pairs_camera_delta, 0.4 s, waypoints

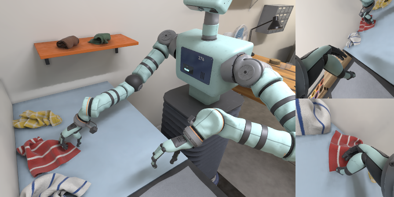R -320 199 750, -6 85 53, -96 10 -28, 33, tips 13 17 104, 18 63 105, 3 63 105. L 52 205 573, -27 86 44, 90 6 43, 52, tips 12 -7 105, 18 -71 106, 4 -72 105. Base. Camera 1414, 3 -84 -53

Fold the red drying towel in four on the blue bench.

R: position x=-2 y=+19 z=+9 rotation rx=+0.0 ry=+0.5 rz=+0.1 grip=+1 thumb thumb_x=+0 thumb_y=-1 thumb_z=+0 index index_x=+0 index_y=+0 index_z=+0 middle middle_x=+0 middle_y=+0 middle_z=+0 | L: position x=+0 y=+1 z=+0 grip=+1 thumb thumb_x=+0 thumb_y=+0 thumb_z=+0 index index_x=+0 index_y=+1 index_z=+0 middle middle_x=+0 middle_y=+0 middle_z=+0 | base forward=+0 left=+0 turn_left=+0.0
